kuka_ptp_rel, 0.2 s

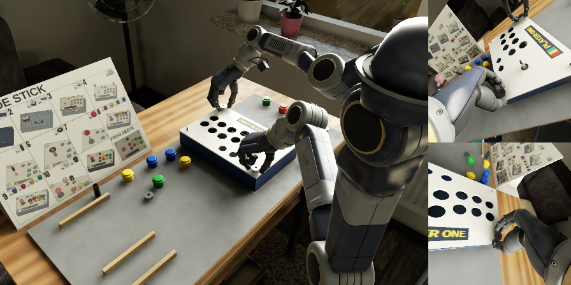R joints -11 57 47 35 -2 -77 -82, 620 -130 79, 0 -1 -100, 48 88 -1, 21, tips 15 28 125, 24 64 125, 6 65 125, -10 40 66, -22 39 59. L joints -22 0 -20 109 -26 -84 46, 358 34 81, -1 -1 -100, -99 -12 1, 21, tips 15 -28 125, 24 -64 125, 6 -65 125, -10 -41 66, -22 -39 59. Torso joints 684. Base. Camera -35 630 715, 53 -58 -62, -73 -68 2

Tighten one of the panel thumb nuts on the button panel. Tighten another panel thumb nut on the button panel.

R: PTP_REL {A1 1.98, A2 1.94, A3 -0.46, A4 -3.98, A5 -0.23, A6 -1.35, A7 -4.20}
R: GRIP(17.9)
R: SET_thumb({thumb_x 0.2, thumb_y 2.4, thumb_z 0.0})
R: SET_index({index_x 0.0, index_y 1.6, index_z 0.0})
R: SET_middle({middle_x 0.0, middle_y 1.0, middle_z 0.0})
L: PTP_REL {A1 -0.78, A2 1.41, A3 -1.25, A4 -0.91, A5 -2.43, A6 -3.44, A7 5.75}
L: GRIP(4.7)
L: SET_thumb({thumb_x 0.5, thumb_y -1.1, thumb_z -0.8})
L: SET_middle({middle_x 0.0, middle_y -1.0, middle_z 0.0})
SET_torso({t1 -1.1})
